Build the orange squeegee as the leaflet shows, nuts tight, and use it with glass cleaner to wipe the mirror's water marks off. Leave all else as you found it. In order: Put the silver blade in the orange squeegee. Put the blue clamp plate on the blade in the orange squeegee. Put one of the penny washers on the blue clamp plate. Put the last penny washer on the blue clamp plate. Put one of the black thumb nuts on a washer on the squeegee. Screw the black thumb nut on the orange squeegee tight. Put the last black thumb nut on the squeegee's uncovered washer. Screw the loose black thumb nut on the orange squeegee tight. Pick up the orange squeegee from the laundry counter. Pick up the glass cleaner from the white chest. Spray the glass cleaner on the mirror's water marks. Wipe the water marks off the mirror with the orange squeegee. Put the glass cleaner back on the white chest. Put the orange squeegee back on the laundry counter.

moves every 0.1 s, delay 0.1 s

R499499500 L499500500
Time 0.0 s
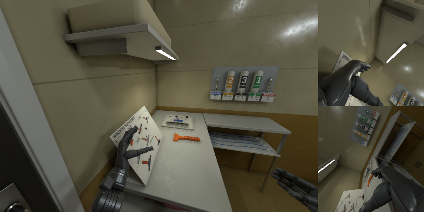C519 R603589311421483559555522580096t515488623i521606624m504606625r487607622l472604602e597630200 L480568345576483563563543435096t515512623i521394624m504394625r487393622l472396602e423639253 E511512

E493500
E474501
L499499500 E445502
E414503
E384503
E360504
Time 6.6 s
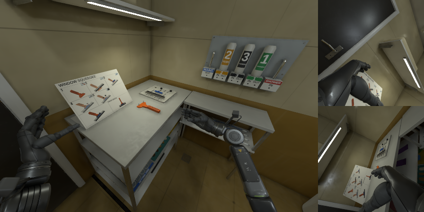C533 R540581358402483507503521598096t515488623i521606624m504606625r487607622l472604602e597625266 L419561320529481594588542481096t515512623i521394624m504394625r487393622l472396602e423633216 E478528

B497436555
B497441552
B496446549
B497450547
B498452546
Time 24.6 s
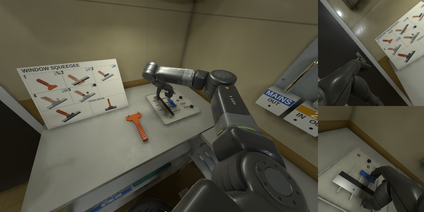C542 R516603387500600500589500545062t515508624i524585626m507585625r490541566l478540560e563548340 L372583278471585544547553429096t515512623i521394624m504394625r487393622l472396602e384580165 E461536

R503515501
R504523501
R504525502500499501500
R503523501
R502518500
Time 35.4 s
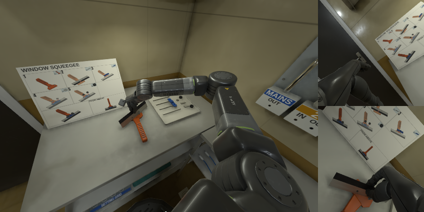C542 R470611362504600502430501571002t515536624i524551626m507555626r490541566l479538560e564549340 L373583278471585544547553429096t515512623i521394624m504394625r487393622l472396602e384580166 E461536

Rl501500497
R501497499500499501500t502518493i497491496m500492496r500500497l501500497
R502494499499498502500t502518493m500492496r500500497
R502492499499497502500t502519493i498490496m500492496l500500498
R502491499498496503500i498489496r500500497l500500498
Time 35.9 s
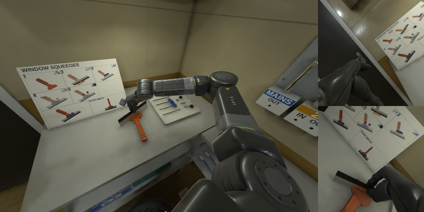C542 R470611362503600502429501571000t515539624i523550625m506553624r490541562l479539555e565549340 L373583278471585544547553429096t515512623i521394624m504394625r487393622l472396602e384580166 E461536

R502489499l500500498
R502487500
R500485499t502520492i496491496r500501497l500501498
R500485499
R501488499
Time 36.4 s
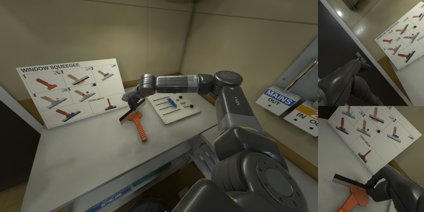C542 R471605361500600500427500568000t515538624i524549625m507553624r490541558l479539553e568548339 L373583278471585544547553429096t515512623i521394624m504394625r487393622l472396602e384580165 E461536

hold
Rr499501499l500501499
hold
hold
R506497503500504499500
R515495509499511499500
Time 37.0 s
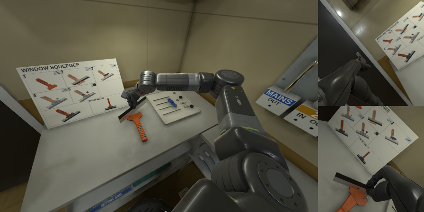C542 R471603361500600500427500568000t515539624i523549625m507553624r490542556l478541551e568547339 L373583278471585544547553429096t515512623i521394624m504394625r487393622l472396602e384580166 E461536

R522494513498517498500
R525495514498519497500
R522496513498519497500e505494498
R518497511498518498500
R513498508497518498500
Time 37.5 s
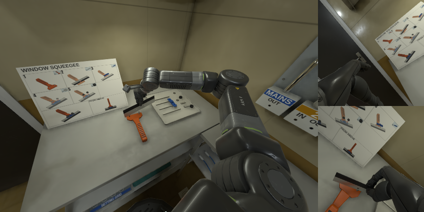C542 R481601367503600496448505585000t515539624i523549625m507553624r490542556l478541551e571546338 L372583278471585544547553429096t515512623i521394624m504394625r487393622l472396602e383580165 E461536

R512499507497519498500
R511498506497519499500
R511498506497519499500
R511498506497520499500
R511499506497520498500
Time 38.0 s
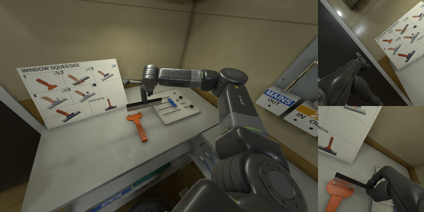C542 R487601371503599489479511597000t515539624i523549625m507553624r490542556l478541551e569545338 L372583279471585544547553429096t515512623i521394624m504394625r487393622l472396602e384580166 E461536

R512499507496519498500
R512499507496519498500m499494498r500501500l500501500e495495501
R512499506497519499500
R512498506497520500500
R513499506497520500500
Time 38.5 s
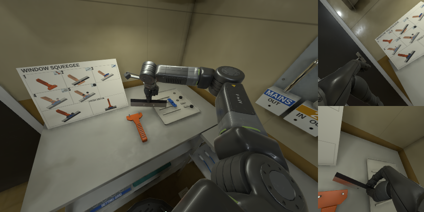C542 R493601375500598482518518597000t515539624i523550625m507553625r490543556l478542551e566544339 L372583278471585544547553429096t515512623i521394624m504394625r487393622l472396602e384580165 E461536

R513499507497519501500
R512499507497519501500
R512499507497519501500
R512499506497519501500
R513499506497519501500
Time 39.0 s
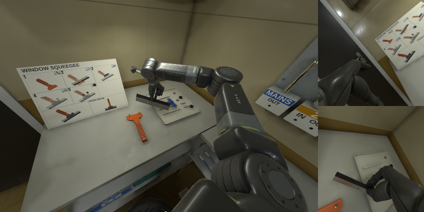C542 R499601379491597478549524584000t515539624i523550625m507553625r490543556l478542551e565545339 L372583278471585544547553429096t515512623i521394624m504394625r487393622l472396602e384580165 E461536

R513499506497520502500e500498500
R513499506497520502500
R511499505497519501500
R511500505496519501500
R514502507497517501500
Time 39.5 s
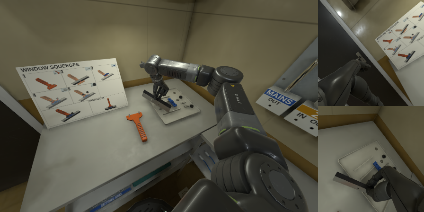C542 R504600382481595477572529563000t515539624i523550625m507553625r490543556l478542551e565544339 L373583278471585544547553429096t515512623i521394624m504394625r487393622l472396602e384580165 E461536

R519503510498515502500
R523506511498515502500
R524508512498515502500
R518507509499511501500
R509502504500505501500
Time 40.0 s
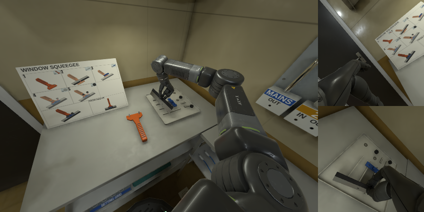C542 R514604387472594479586534538000t515539624i523550625m507553625r490543556l478542551e568547339 L373583278471585544547553429096t515512623i521394624m504394625r487393622l472396602e383580165 E461536

hold
hold
hold
R500499499
R500500499t503518493i498492497
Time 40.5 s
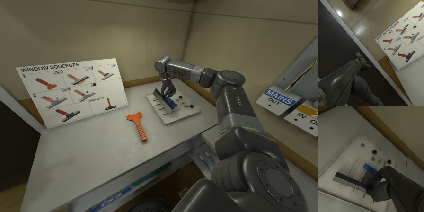C542 R516604388470593480587535534000t515539624i523550625m507553625r490543556l478542551e569547338 L373583278471585544547553429096t515512623i521394624m504394625r487393622l472396602e384580165 E461536

R501505499499499500500t503515494i499493497m499495498
R501510498498498499500t502513495i499494498m499496498
R501512498498498499500t502512496i499495498m499497499
R500509498t501511496m500498499
R501507499t501510496
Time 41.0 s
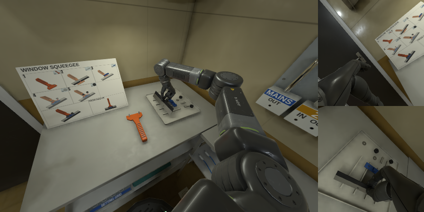C542 R516609388471593478587535535000t515538624i524549625m506553625r490543556l478542551e568549338 L373583278471585544547553429096t515512623i521394624m504394625r487393622l472396602e384580165 E461536

R501505499t501507497i499498499m500499499
R501504499501499499500t501503499i500501500e498499501
R500502499502499498500t501500500i501502501m500501500e497497501
R500502499503499497500t501500500i501503501m500502500
R500503499503499496500m500501500
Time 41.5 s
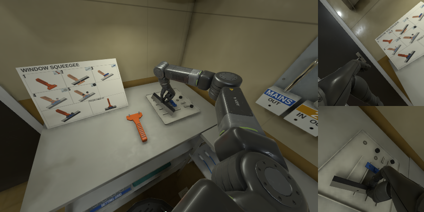C542 R516612388473594479587533536001t514536624i524549625m506554625r490543556l478542551e568549339 L373583278471585544547553429096t515512623i521394624m504394625r487393622l472396602e383580165 E461536

R500503499503499496500t501500500i500502500m500501500
R500503499503499497500t501498499i500504500m500503500
R500503498503499497500t501492500i499513499m500509500r500499502l501499503
R500503498503498497500t501497500i500513499m500503500
R500503499503498497500t501493500i500516497m500506500r500498506l500499502
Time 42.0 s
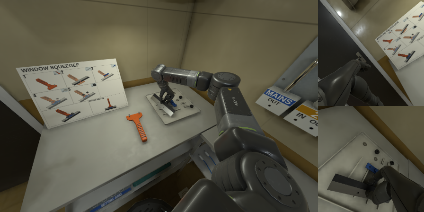C542 R516614388480596483588526539013t515531624i523556626m506560625r490542557l478541552e567549339 L372583278471585544547553429096t515512623i521394624m504394625r487393622l472396602e383580166 E461536

R501502499503499497500t500498500i500506499m500502500r500500504l501498503
R501502499503499496500t500493500i500506500m500508500r500499503l500499503
R500501499503499496500i500502501r500500502
R500502499503499497500t500490500i500507501m500510500r500500502l500500502
R501502499503499497500t500496500i500503500m500504500r500500502
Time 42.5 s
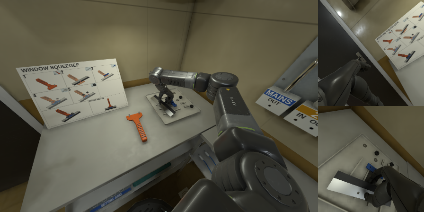C542 R516615388486598488589518543030t515524624i523569625m506569625r490541563l478540556e565550339 L373583278471585544547553429096t515512623i521394624m504394625r487393622l472396602e384580165 E461536

R501502499503499497500t500492500i500507500m500507500r500500502l501500502
R500502499503499497500t500497500i500503500m500503500r500500502
R500502499503499497500t500492500i500508500m500508500l500500502
R500502499503499497500t500497500i500503500m500503500r500499501
R501503499503499496500t500490500i500508500m500507500
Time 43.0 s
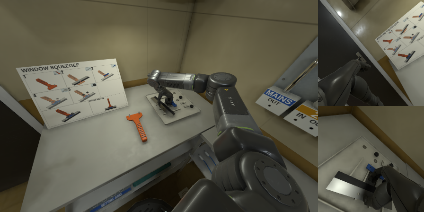C542 R517617388491599493589511545048t515515624i523577625m506578625r490541565l478540559e565550340 L373583278471585544547553429096t515512623i521394624m504394625r487393622l472396602e384580166 E461536

R501504498503499496500t500488500i500507500m500506500
R500504498503499496500t500488500l501500500
R500504498503499496500t500490500m500503500
R500502499503498496500
R500503499502498496500t501495500
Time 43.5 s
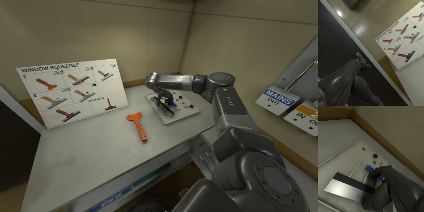C542 R517617389497600499588503547066t514504624i523585625m506585625r490540566l479540559e563550340 L372583279471585544547553429096t515512623i521394624m504394625r487393622l472396602e383580166 E461536

R499503498501499497500
Rt501497500
R500504499t501498500
hold
R500503499
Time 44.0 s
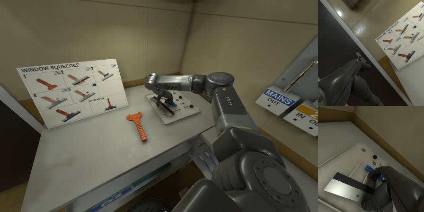C542 R517617389499600500588501548066t515504624i523585625m506585625r490540566l479540559e563550340 L372583279471585544547553429096t515512623i521394624m504394625r487393622l472396602e383580166 E461536

R500499499t501498501
R500495499
R498492497501497499500t501499501
R496490496501493499500
R493490494500490499500t500504500e502492499
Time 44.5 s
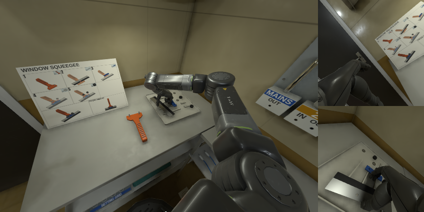C542 R516615388500600500586500550067t516503625i523585625m506585625r490540566l479540559e563550340 L373583278471585544547553429096t515512623i521394624m504394625r487393622l472396602e384580165 E461536

R492492493500489499500t499505499
R495495495500492499500
R499498498
hold
hold
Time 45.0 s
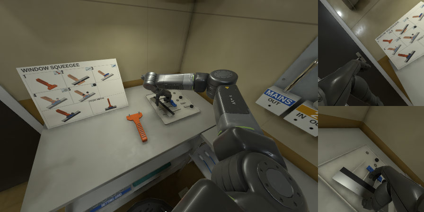C542 R514613386501600500579499561062t515508624i523585625m506585625r490540566l479540559e564547340 L373583278471585544547553429096t515512623i521394624m504394625r487393622l472396602e384580165 E461536

R500505499500500501500
R500510499500500502500
R501513499
R501511500
R500507499
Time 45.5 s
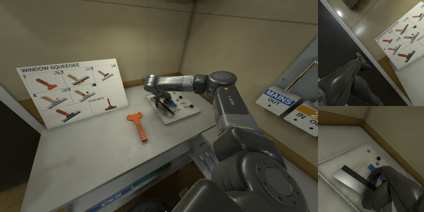C542 R514617386500600500579500561062t515508624i523585625m506585625r490540566l479540559e564549340 L373583278471585544547553429096t515512623i521394624m504394625r487393622l472396602e384580165 E461536

hold
R500499499
Rt500504500i500497500m500497500
Rt500506500i500494500m500495500
Rm500495500
Rt500505500i500495500m500495500
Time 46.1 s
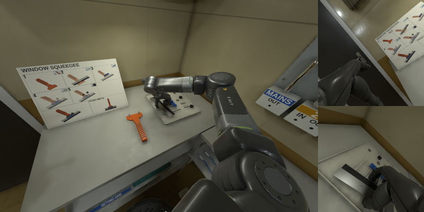C542 R514618386500600500579500561057t515511624i523582625m506583625r490540566l479540559e564550340 L373583278471585544547553429096t515512623i521394624m504394625r487393622l472396602e384580165 E461536

Rt500504500i500495500m500495500
Rt500504500i500495500m500495500
Rt500504500i500496500m500495500
Rt500499500i500501500m500495500
Rt500504500i500499500m500499500
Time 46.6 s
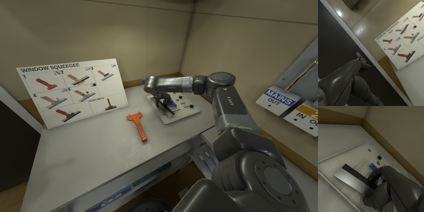C542 R514618386500600500579500561046t515515624i524576625m506576625r490540566l479540559e564550340 L373583278471585544547553429096t515512623i521394624m504394625r487393622l472396602e384580165 E461536

Rt501508499i500497500m500498499r500500497l500500498
Rm500499499
R501497499t500508499i500496500m500497499r500500497l501500497
R501495499m500496499r500500497
R500493499l501500498
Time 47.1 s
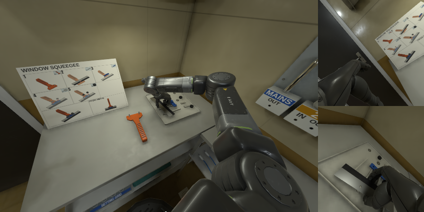C542 R514618386500600500579500561045t515517624i524576626m506576625r490540563l479540557e564550340 L373583278471585544547553429096t515512623i521394624m504394625r487393622l472396602e384580165 E461536

R500493499r500500497l500500498
hold
Rr500501498l500500498
hold
hold
R499490499r500501499l500501499
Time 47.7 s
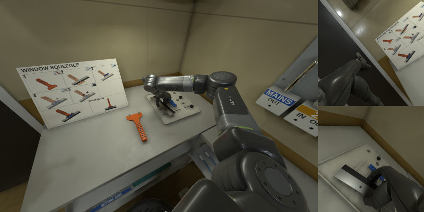C542 R514616386500600500579500561044t515517624i524576626m506576625r490540559l479540554e564549340 L373583278471585544547553429096t515512623i521394624m504394625r487393622l472396602e384580165 E461536

R496482497500498500500
R487481493500492500500
R480486489500486500500r500501499l500501499e497490500
R476491487500483500500
R478494488500483500500
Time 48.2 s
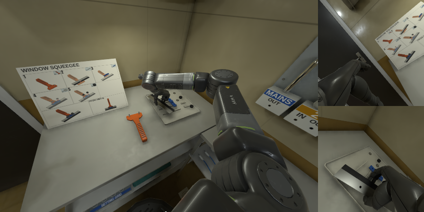C542 R509610383500600500572500569044t515517624i524576626m506576625r490541558l478541552e564546340 L373583278471585544547553429096t515512623i521394624m504394625r487393622l472396602e383580165 E461536

R481496489500483500500
R483497491500482500500
R483498491501481500500
R483498490500481501500
R483499490500481501500
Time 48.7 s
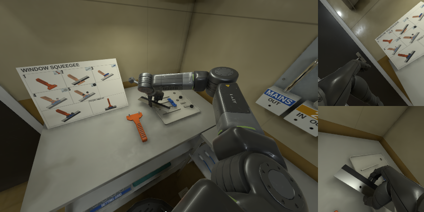C542 R499608378500600500547500588044t515517624i524576626m506576625r490542558l478541552e563545340 L373583278471585544547553429096t515512623i521394624m504394625r487393622l472396602e384580165 E461536

R483499491500481500500
R483499491500481500500
R484499491500481500500e502496499
R485499491500481500500
R485498491500482501500
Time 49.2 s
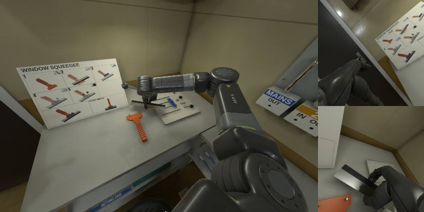C542 R489609373500600500511500599044t515517624i524576626m506576625r490542558l478541552e564545340 L372584279471585544547553429096t515512623i521394624m504394625r487393622l472396602e384580165 E461536

R485500491500481501500
R485499492501481501500t501507499i499495499
R486499492501481500500
R486500491500482500500
R483502490500484500500
